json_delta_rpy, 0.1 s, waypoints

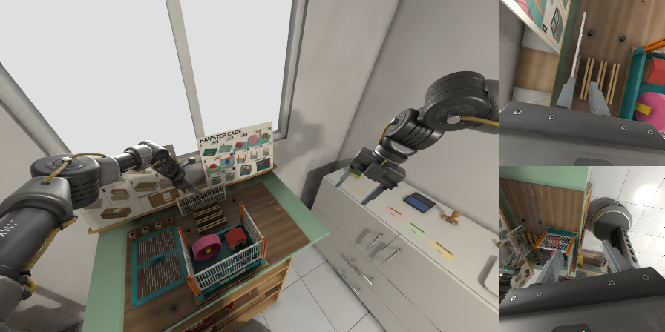R 461 -324 1247, 0 31 -95, -71 -68 -22, 70. L 709 214 1026, 18 -41 -90, -91 -41 1, 26. Base. Camera 136 -5 1619, 78 -4 -63, -6 -100 0

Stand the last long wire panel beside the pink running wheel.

{"right": {"position": {"x": 0.3, "y": -0.3, "z": 0.0}, "rotation": {"roll": 0.0, "pitch": -0.1, "yaw": 0.2}}, "left": {"position": {"x": 10.5, "y": 2.7, "z": -5.6}, "rotation": {"roll": -0.1, "pitch": -0.7, "yaw": 0.0}}, "base": {"forward": 0.0, "left": 0.0, "turn_left": 0.1}}
